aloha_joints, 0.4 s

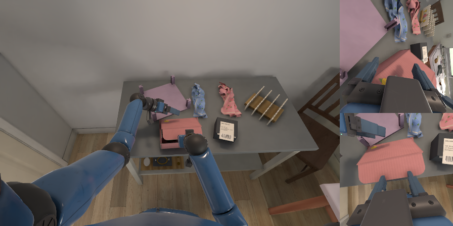R joints -30 -4 117 -11 -82 18, 473 -33 177, 53 10 -84, 18 -98 0, 60. L joints 0 30 54 49 -73 -30, 653 58 124, 22 -72 -65, -42 -68 61, 94. Torso joints 775. Base. Camera 103 8 891, 58 6 -81, 11 -99 0
[0.007, 0.517, 0.942, 0.860, -1.276, -0.532, 1.00, -0.529, -0.075, 2.045, -0.185, -1.426, 0.321, 0.64, 0.775, 0.000, 0.000, 0.000]

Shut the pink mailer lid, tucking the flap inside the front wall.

[-0.002, 0.560, 0.855, 0.887, -1.272, -0.562, 1.00, -0.527, -0.074, 2.042, -0.184, -1.423, 0.321, 0.64, 0.775, 0.000, 0.000, 0.000]
